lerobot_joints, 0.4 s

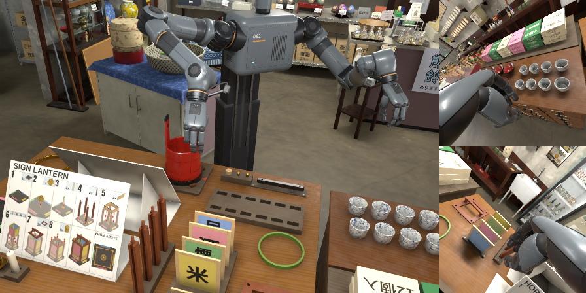R joints 49 108 -64 116 62 -51 71, 554 -491 351, -1 -1 -100, 87 -50 -1, 17, tips 17 30 123, 25 64 125, 6 63 125, -13 40 67. L joints 32 36 -18 109 29 -92 34, 631 221 346, -1 0 -100, -100 0 1, 16, tips 17 -30 123, 25 -63 125, 6 -63 125, -13 -40 66. Torso joints 803. Base. Camera 1460 -860 938, -77 37 -51, 42 91 4
{"right_j1.pos": 48.7, "right_j2.pos": 107.7, "right_j3.pos": -64.4, "right_j4.pos": 115.8, "right_j5.pos": 62.0, "right_j6.pos": -50.5, "right_j7.pos": 70.9, "right_grip.pos": 17, "right_thumb_x.pos": 16.6, "right_thumb_y.pos": 30.2, "right_thumb_z.pos": 123.3, "right_index_x.pos": 25.0, "right_index_y.pos": 63.5, "right_index_z.pos": 124.9, "right_middle_x.pos": 5.6, "right_middle_y.pos": 62.9, "right_middle_z.pos": 124.7, "right_ring_x.pos": -13.1, "right_ring_y.pos": 40.0, "right_ring_z.pos": 66.7, "left_j1.pos": 32.1, "left_j2.pos": 35.9, "left_j3.pos": -18.3, "left_j4.pos": 108.9, "left_j5.pos": 28.7, "left_j6.pos": -91.5, "left_j7.pos": 34.4, "left_grip.pos": 17, "left_thumb_x.pos": 17.1, "left_thumb_y.pos": -30.2, "left_thumb_z.pos": 123.4, "left_index_x.pos": 25.0, "left_index_y.pos": -63.2, "left_index_z.pos": 124.6, "left_middle_x.pos": 5.6, "left_middle_y.pos": -62.9, "left_middle_z.pos": 124.9, "left_ring_x.pos": -13.1, "left_ring_y.pos": -40.0, "left_ring_z.pos": 66.4, "t1.pos": 802.8, "forward.pos": 0.0, "left.pos": 0.0, "turn_left.pos": 0.0}

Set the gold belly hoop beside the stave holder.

{"right_j1.pos": 48.7, "right_j2.pos": 106.9, "right_j3.pos": -64.5, "right_j4.pos": 114.9, "right_j5.pos": 62.1, "right_j6.pos": -50.5, "right_j7.pos": 70.5, "right_grip.pos": 17, "right_thumb_x.pos": 16.6, "right_thumb_y.pos": 30.2, "right_thumb_z.pos": 123.1, "right_index_x.pos": 25.4, "right_index_y.pos": 64.2, "right_index_z.pos": 125.3, "right_middle_x.pos": 5.6, "right_middle_y.pos": 63.0, "right_middle_z.pos": 124.7, "right_ring_x.pos": -13.2, "right_ring_y.pos": 40.0, "right_ring_z.pos": 66.8, "left_j1.pos": 32.6, "left_j2.pos": 35.7, "left_j3.pos": -18.7, "left_j4.pos": 108.1, "left_j5.pos": 28.5, "left_j6.pos": -91.3, "left_j7.pos": 34.4, "left_grip.pos": 17, "left_thumb_x.pos": 17.1, "left_thumb_y.pos": -30.3, "left_thumb_z.pos": 123.4, "left_index_x.pos": 24.5, "left_index_y.pos": -63.3, "left_index_z.pos": 124.6, "left_middle_x.pos": 5.6, "left_middle_y.pos": -63.6, "left_middle_z.pos": 124.9, "left_ring_x.pos": -13.2, "left_ring_y.pos": -40.0, "left_ring_z.pos": 66.5, "t1.pos": 802.9, "forward.pos": 2.3, "left.pos": 0.0, "turn_left.pos": -2.1}
